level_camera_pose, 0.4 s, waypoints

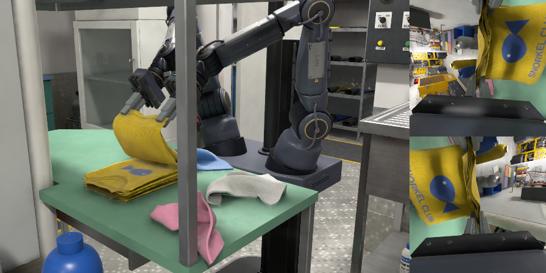R -210 229 1117, -51 60 -62, -38 -80 -46, 7. L -106 230 1030, -51 60 -62, 38 80 46, 7. Base. Camera 1267, 0 26 97, 100 0 0
R447557529449560438462420454007 L474557508449560438538580546007 B500500500

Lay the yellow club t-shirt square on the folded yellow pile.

R436575513465584458447445435007 L462575492465584458553554565007
